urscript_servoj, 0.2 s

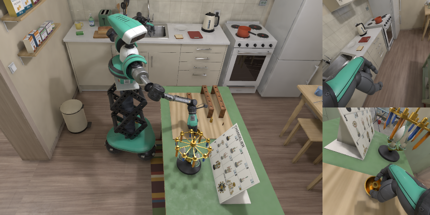R joints 95 81 -120 89 52 -76 146, 405 -615 48, 24 -11 -96, -46 -89 -1, 18, tips 15 24 125, 15 70 126, 6 43 74, -10 40 66, -21 39 59. L joints 122 113 -78 134 88 -90 54, 327 404 380, 13 -23 -97, -87 -50 0, 16, tips 15 -25 124, 15 -69 126, 6 -43 74, -10 -40 66, -22 -39 59. Torso joints 290. Base. Camera -218 -1558 1278, 24 69 -68, 95 -29 4
servoj([1.6601, 1.4058, -2.1011, 1.5509, 0.9105, -1.3280, 2.5397]) # right
rq_move(208) # right
set_thumb([0.015, 0.024, 0.125]) # right
set_index([0.015, 0.070, 0.126]) # right
set_middle([0.006, 0.043, 0.074]) # right
set_ring([-0.010, 0.040, 0.066]) # right
set_little([-0.021, 0.039, 0.059]) # right
servoj([2.1234, 1.9793, -1.3624, 2.3454, 1.5280, -1.5702, 0.9455]) # left
rq_move(213) # left
set_thumb([0.015, -0.025, 0.124]) # left
set_index([0.015, -0.069, 0.126]) # left
set_middle([0.006, -0.043, 0.074]) # left
set_ring([-0.010, -0.040, 0.066]) # left
set_little([-0.022, -0.039, 0.059]) # left
set_torso([0.290])
set_base([0.000, 0.000, 0.0000])

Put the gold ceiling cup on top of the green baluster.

servoj([1.6548, 1.4024, -2.1032, 1.5468, 0.9104, -1.3204, 2.5444]) # right
rq_move(209) # right
set_ring([-0.010, 0.040, 0.065]) # right
rq_move(212) # left
set_index([0.015, -0.069, 0.125]) # left
set_middle([0.006, -0.043, 0.075]) # left
set_little([-0.021, -0.040, 0.059]) # left
